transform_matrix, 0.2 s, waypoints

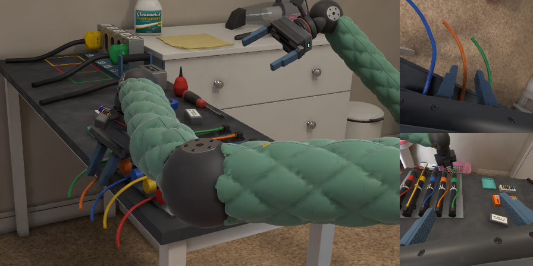R 535 -606 216, 78 48 -39, 61 -73 32, 110. L 870 -264 9, 41 15 -90, 76 -60 25, 30. Camera 560 906 553, 7 -93 -35, -100 -9 3
right matrix: 0.133 0.608 0.783 0.535 0.486 -0.728 0.483 -0.606 0.864 0.316 -0.392 0.216; gripper: 0.110
left matrix: 0.502 0.763 0.406 0.870 0.788 -0.598 0.149 -0.264 0.357 0.245 -0.902 0.009; gripper: 0.030

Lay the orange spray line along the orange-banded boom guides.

right matrix: 0.133 0.609 0.782 0.536 0.485 -0.728 0.484 -0.606 0.864 0.315 -0.392 0.216
left matrix: 0.503 0.763 0.406 0.870 0.788 -0.598 0.148 -0.264 0.356 0.246 -0.902 0.008; gripper: 0.000
